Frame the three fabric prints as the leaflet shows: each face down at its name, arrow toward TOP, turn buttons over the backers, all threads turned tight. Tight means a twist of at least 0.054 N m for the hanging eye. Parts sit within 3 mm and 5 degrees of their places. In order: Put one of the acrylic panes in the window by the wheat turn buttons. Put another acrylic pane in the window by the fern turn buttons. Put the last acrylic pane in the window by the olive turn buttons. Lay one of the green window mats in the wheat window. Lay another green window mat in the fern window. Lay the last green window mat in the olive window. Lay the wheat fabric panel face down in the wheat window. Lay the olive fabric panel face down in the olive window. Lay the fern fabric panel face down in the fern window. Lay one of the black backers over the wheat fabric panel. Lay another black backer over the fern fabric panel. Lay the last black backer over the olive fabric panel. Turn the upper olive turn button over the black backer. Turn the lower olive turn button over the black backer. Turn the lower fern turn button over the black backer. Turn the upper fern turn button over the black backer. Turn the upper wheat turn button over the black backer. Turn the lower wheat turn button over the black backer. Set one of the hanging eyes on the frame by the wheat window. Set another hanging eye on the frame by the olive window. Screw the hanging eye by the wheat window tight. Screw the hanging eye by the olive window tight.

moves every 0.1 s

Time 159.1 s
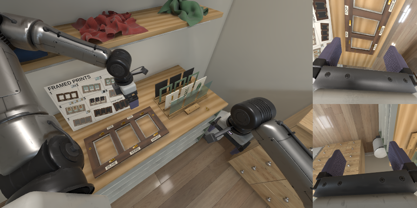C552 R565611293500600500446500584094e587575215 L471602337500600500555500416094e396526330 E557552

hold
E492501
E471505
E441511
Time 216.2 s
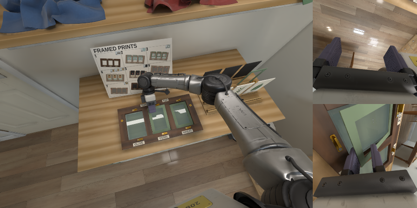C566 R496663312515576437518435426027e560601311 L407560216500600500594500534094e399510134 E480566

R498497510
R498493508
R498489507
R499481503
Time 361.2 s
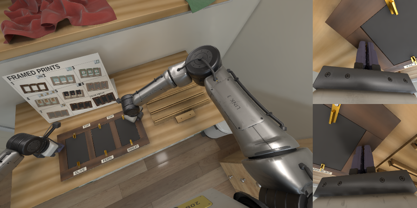C566 R473664302500600500552500585004e540573315 L376665261500600499588499453004e366589186 E480566

R500500500500559500500 L500500501500516500500
R500500500500559500500e502505500 L500500501501517500500
R500500500500559500500 L500500501501517500500
R500500500500560500500e502505500 L501500500500516500500
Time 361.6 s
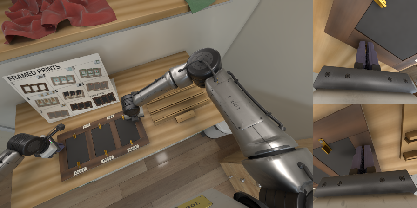C566 R473665302500600500599500514004e542576315 L376665261500600500574500433004e366588186 E480566

R500500500500560500500 L501500500500516500500
R500500500500559500500e502505500 L501500500500516500500
R500500500500559500500 L501500500500516500500
R500500500500557500500 L501500500500517500500
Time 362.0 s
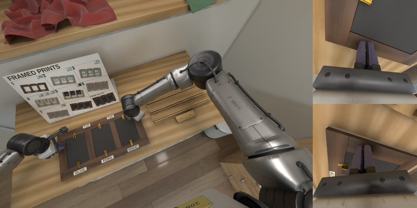C566 R473664302500600500573500432004e543578315 L376665261500600500556500417004e366588186 E480566

R500500500500544500500e502504500 L501500500500519499500
R500500500500531500500 L501500500500522499500
R500500500500525500500 L501500500500524500500
R500500500500522500500 L501500500500522500500
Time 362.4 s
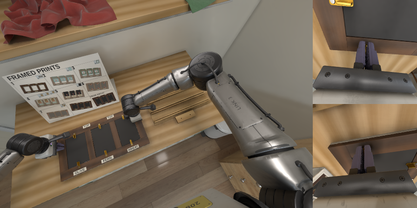C566 R473664302500600500535500406004e544580315 L376665261500600500527500404005e366588186 E480566

R500500500500514500500 L501500500500514500500
R500500500500505500507
hold
hold
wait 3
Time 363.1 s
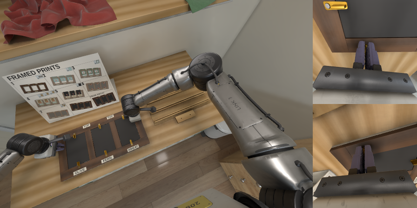C566 R473664302500600500528500404005e544580315 L376665261500600500520500402006e366588186 E480566

hold
R500500500500501500525 L501500499500501500524
hold
hold
